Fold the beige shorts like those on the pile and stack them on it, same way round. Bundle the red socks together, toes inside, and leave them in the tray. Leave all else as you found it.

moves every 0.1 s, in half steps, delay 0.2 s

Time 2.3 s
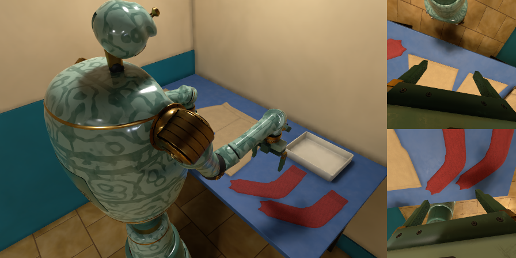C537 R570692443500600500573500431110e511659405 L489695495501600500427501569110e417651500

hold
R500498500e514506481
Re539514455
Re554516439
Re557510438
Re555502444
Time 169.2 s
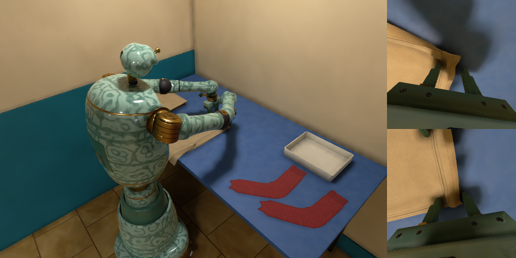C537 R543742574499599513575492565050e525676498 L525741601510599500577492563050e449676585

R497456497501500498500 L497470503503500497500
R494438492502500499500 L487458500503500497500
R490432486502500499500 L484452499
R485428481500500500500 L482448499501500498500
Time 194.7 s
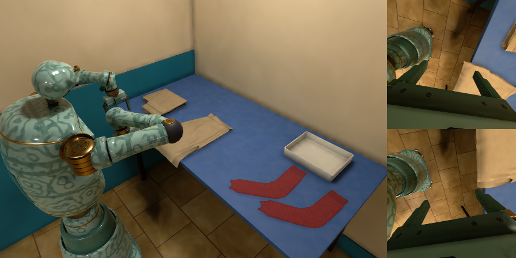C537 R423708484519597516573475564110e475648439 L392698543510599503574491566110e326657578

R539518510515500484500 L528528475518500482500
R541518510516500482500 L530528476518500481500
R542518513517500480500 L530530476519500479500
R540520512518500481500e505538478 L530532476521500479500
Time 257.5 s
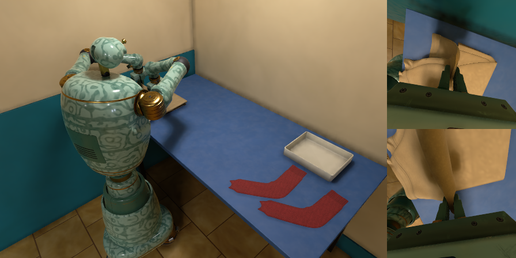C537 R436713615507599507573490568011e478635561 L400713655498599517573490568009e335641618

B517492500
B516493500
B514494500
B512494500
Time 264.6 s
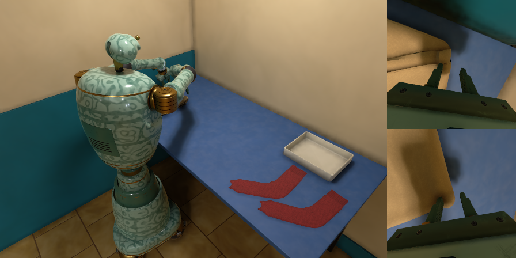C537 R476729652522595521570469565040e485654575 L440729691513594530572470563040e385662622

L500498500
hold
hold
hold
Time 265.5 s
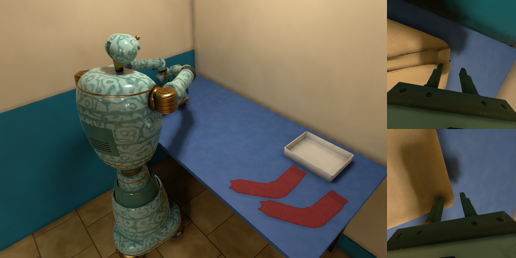C537 R476727651522595521570469564040e487651575 L440727691513594531572470563040e382659624

R482446471497502503500 L478446475497502503500
R476448468 L475448472
R474448463498500501500 L471446466496500501500
R469446459498500501500 L467446463494500500500
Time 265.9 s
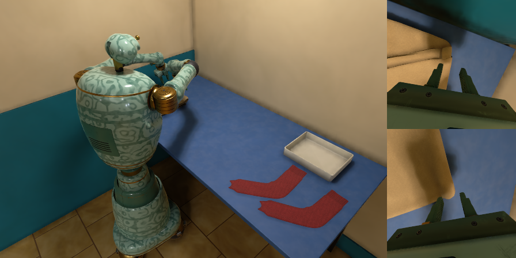C537 R472717646521596519572472564040e491642573 L436717686511595529573472563040e372649628

R464444453497500503500 L463444457
R461446448 L458444454496500501500
R459446443496500501500e501442484 L453444450496502501500e434454498
R453448442496500501500e495440484 L449446447494500500500e433456494
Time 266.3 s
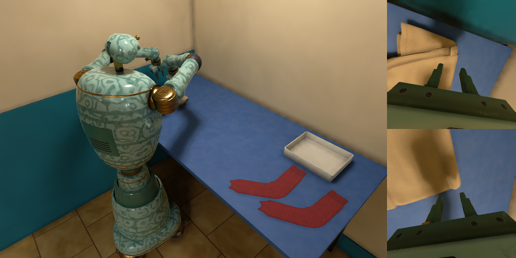C537 R466707639519596519572473564040e494634571 L430707680511596527573473563040e362643629

R450450439 L446450446494500500500e432460490
R448454436497502503500e495466490 L442454443494500500500e431464485
R449460434e491454483 L440460442
R449466434497500503500 L440464442495500503500
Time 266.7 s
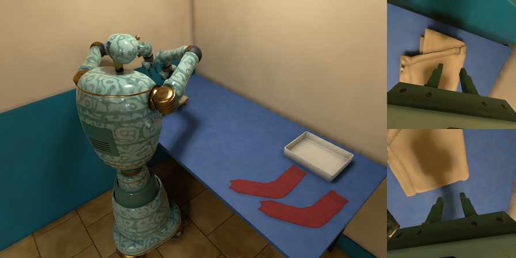C537 R456695625519597517572475564040e494620566 L418695668512596524573475564040e343632627

R447470436 L440470442493500502500
R448476436498500501500 L442474445
R451480441498500501500 L445480448496500501500
R454486444497500503500 L448484451
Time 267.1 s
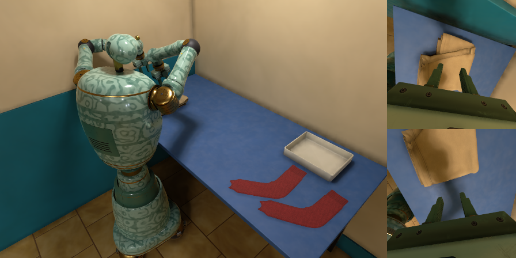C537 R445689612517597516573477564040e490611563 L406688656511597521573477564040e329628623

R459490450 L453490456496500501500
R465492458498500501500 L459492462
R478496475 L475496478
hold
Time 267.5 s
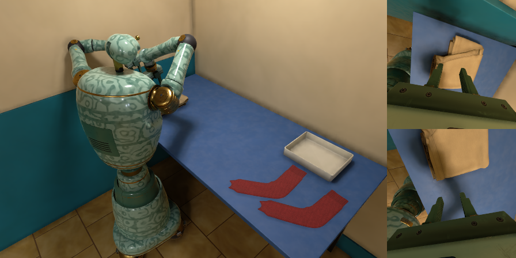C537 R436686601516598515573478565040e486606561 L396686647511597520573478565040e318629618

R501500498
hold
hold
hold
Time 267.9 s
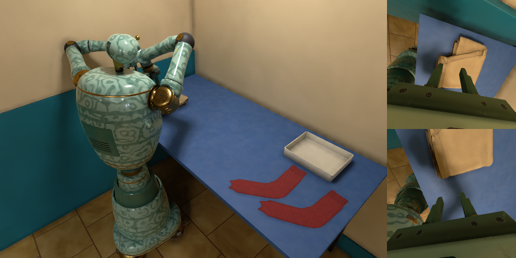C537 R434686599516598514573479565040e485605561 L394685645511598519573479565040e317629617

hold
R498498499
hold
hold
hold
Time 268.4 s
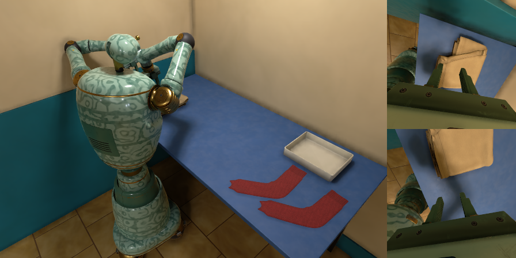C537 R434686599516598514573479565040e485605561 L394685645511598519573479565040e317629617

R501500498
B500499500
B499495499
B497490498
B495485496
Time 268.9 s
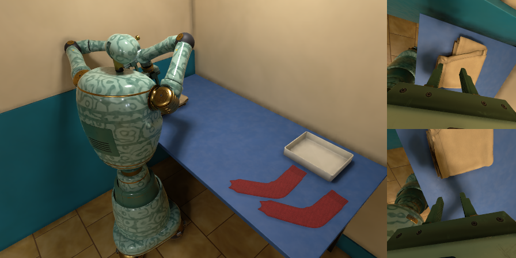C537 R434686599516598514573479565040e485605561 L394685645511598519573479565040e317629617

B494480495
B492475495
L501498498 B490470494
B489465492
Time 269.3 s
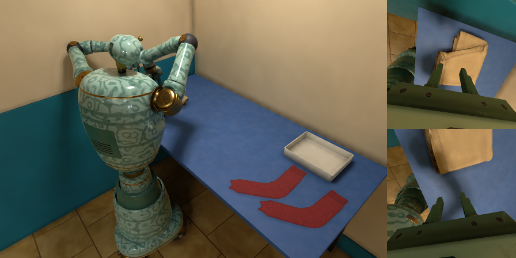C537 R440686593516598514574479564040e493605554 L401685640511598519574479564040e325629612

B488461491
B487457490
B485453489
B484450489
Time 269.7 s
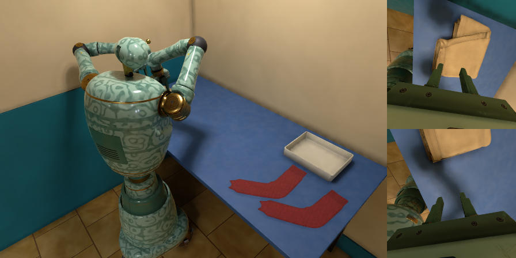C537 R454686582516598514575479562040e506605540 L415685629512598519575479562040e340629603

B483447488
B482445488
B482443487
B481441487
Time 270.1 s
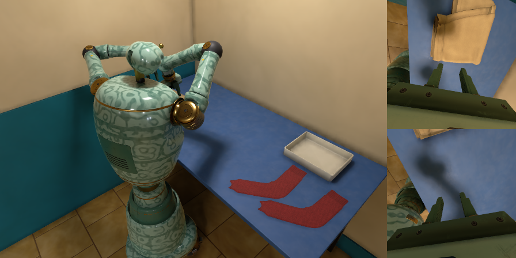C537 R470686567517598513577479560040e519605526 L433685615512598518577479560040e355629593

B481440487
B481439486
B481439486
B480439486
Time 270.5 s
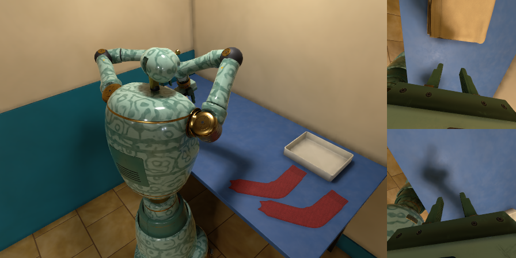C537 R491686547517598513579479557040e538605504 L455685597513598518579479557040e376629577

B481441487
B481441487
B482443487
B483446488
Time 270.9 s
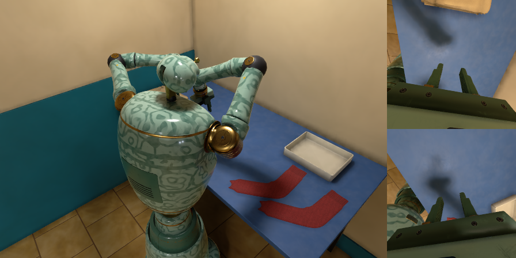C537 R512686525518598512581479554040e557605480 L478685576513598517582479554040e399629560

B484449489
B484451489
B485454489
B487458490
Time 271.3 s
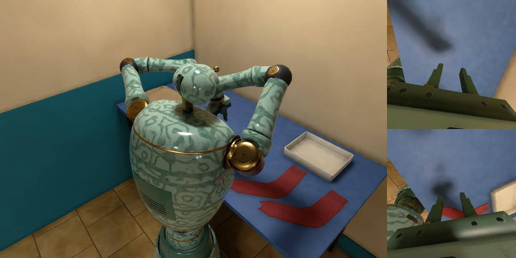C537 R532686502518598511583479551040e577605453 L500685555514598517584479551040e422629540

B488462492
B490467493
B491472494
B493476495
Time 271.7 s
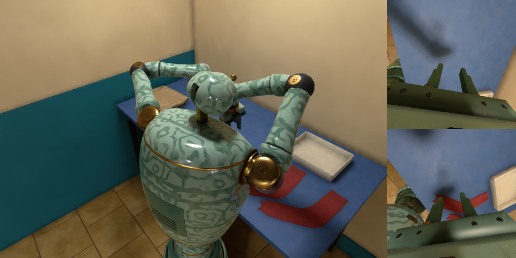C537 R545686486518598511585479548040e588605437 L515685540514598517585479548040e435629528

B494481496
B496487497
B497492498
hold
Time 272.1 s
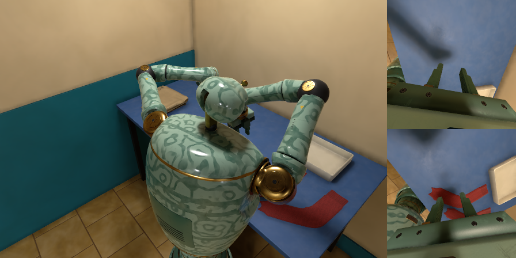C537 R551686478518598511585479547040e593605430 L522685532515598516586479547040e441629522

hold
hold
hold
hold
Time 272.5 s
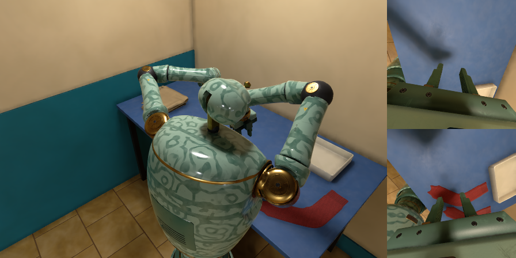C537 R552686476519598510586479547040e594605428 L523685530515598516586479547040e442629521

R514500488500500500515 L505502483500504500514
R530502478499500502500 L512504468498508501500
R542502471499498504500 L518506455497510503500
R547504470 L522508450497512503500
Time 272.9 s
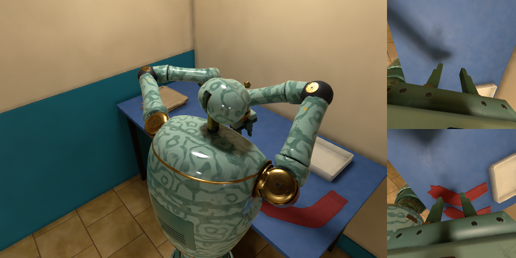C537 R553686476519598510586479547042e595605428 L523686529515598516586479546054e443629521

R549504469498498501500 L523510446497512503500
R554506466497500503500 L522510442497514503500
R561508464497500503500 L523512438495514503500
R566510464497498503500 L529512433495516503500
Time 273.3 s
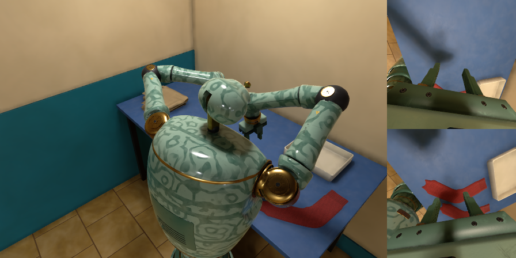C537 R562687470516598510585481548055e604606421 L528687519514598513590482539054e448627522

R567510464497498503500 L530514430495518503500
R572512463497498503500 L530516428495518503500
R574512464497498503500 L534516425495518503500
R578514465497498503500 L534516423495520503500
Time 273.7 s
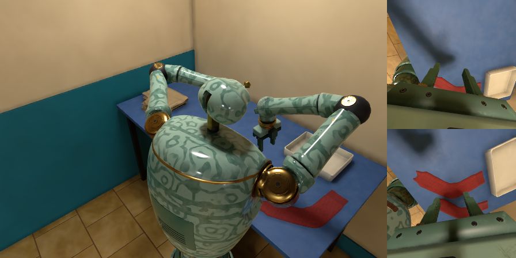C537 R578689462513599508585485550055e619611407 L534691504513599508595486528054e460626523

R580516466497498503500 L537518421494520505500
R580518466497498503500 L537520421494520505500
R581518468497498503500 L539520422497518503500e579496487
R580518470496498505500 L539520422498518501500e579498482
